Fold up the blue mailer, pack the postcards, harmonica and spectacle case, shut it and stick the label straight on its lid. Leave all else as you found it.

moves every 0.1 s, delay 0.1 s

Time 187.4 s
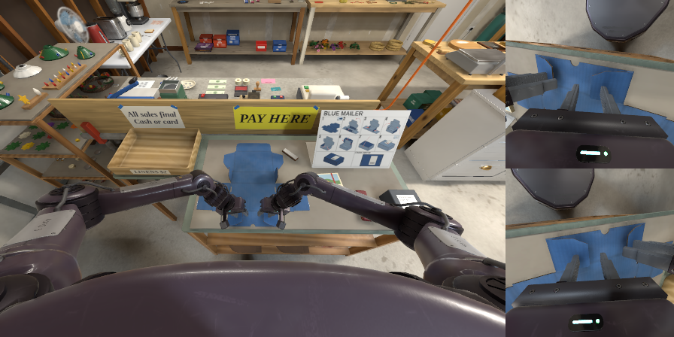C556 R512686313463593500407463500040e598599274 L489685313537593500407537500040e402590282 E500555

R500484499 L500484499
R500468500e506489506 L500468500e493486505
R499461500e507487508 L500461500e492483506
R501464499501497499500 L501464501501503500500e495486506
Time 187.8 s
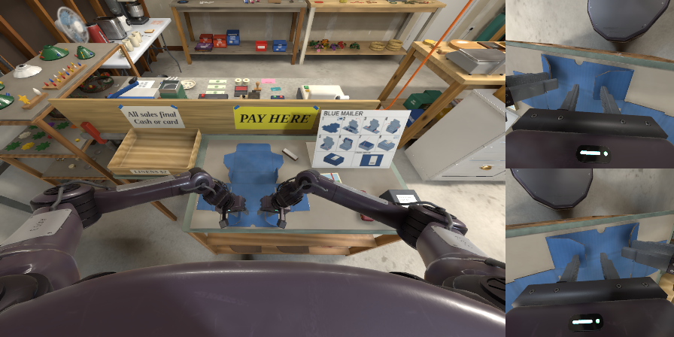C556 R512677313463593501407463500040e601596275 L489676314538593500407538500040e399585283 E500555

R510478497504484495500 L503480510506515500500e503490510
R519492497508470491500 L506496520511528500500e512492515
R522499497509463489500 L507504525514533499500e517494517
R522499498510462488540 L508505525514534499540
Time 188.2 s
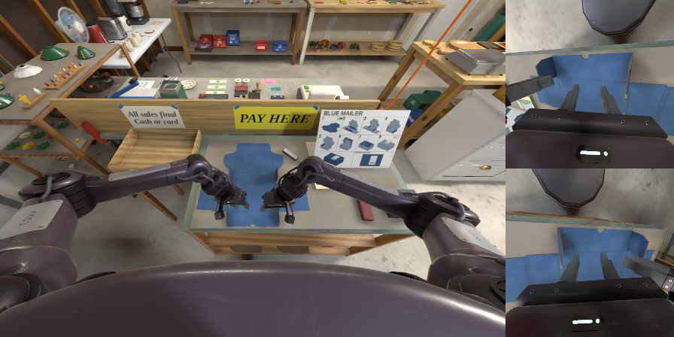C556 R516669313470595499408470476039e602591279 L490669318538593500410537524040e400582287 E500555

R519499497509462489500 L510505523515534499540
R516499496508462490500e497483516 L513504521515534499540
R513500495506462492500e496478519 L518505520515534499540
R511500496504461493500e493478519 L522507519515534499540
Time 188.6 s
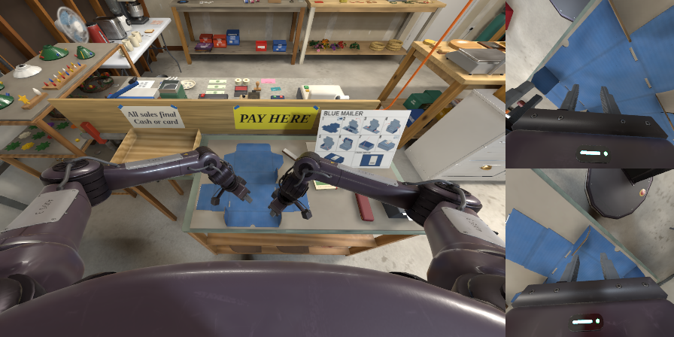C556 R526668312488599500441493420045e601583286 L496672330540592499442526577054e411579296 E500555

R509502497502460493500 L524508518516534498528
R506504498502463493500e488489515 L524509517515533498500
R504511498502475495500e490491512 L519513512512526499500
R502519500501487498500e492499506 L514517509509518499500
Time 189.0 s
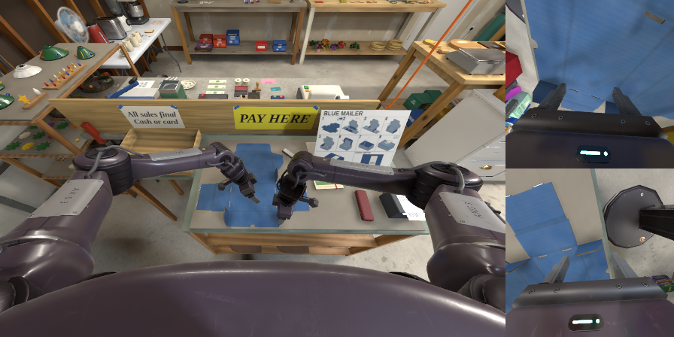C556 R529670311498600500493500400079e597577292 L506677338542591499488506599090e424578301 E500555

R501525502501495499500e492509501 L508524504505509499500
R500526502e492511500 L503527500
R500517501 L499523499
R499505500 L499516499
